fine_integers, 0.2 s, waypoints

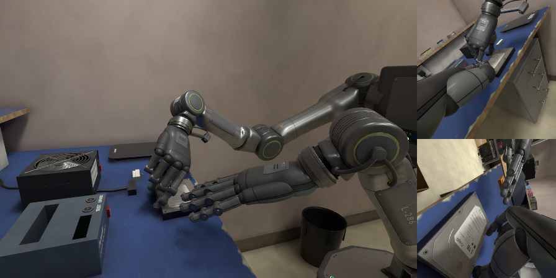R 878 -119 778, 58 3 -82, -5 100 0, 46, tips 16 12 148, 18 99 149, 7 52 89, -12 48 79, -26 47 71. L 722 52 776, 9 -14 -99, -81 57 -16, 53, tips 66 -109 81, 41 -173 112, 7 -187 116, -27 -175 112, -58 -146 99. Camera 920 376 1049, -31 -91 -27, -95 32 2
87807,-11945,77773,-575,25258,173,4616,1634,1174,14811,1781,9937,14900,711,5202,8879,-1175,4773,7863,-2573,4673,7096,72184,5171,77620,-14224,27710,-2668,5311,6564,-10895,8063,4089,-17294,11215,655,-18679,11648,-2733,-17519,11244,-5847,-14649,9876

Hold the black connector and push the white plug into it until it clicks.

85990,-12090,77606,-549,25310,184,4611,1814,1168,14816,1832,9902,14905,759,5201,8869,-1152,4775,7891,-2510,4674,7023,72198,5170,77592,-14224,27707,-2665,5332,6792,-10891,8144,4087,-17395,11131,653,-18693,11634,-2735,-17557,11176,-5865,-14695,9753
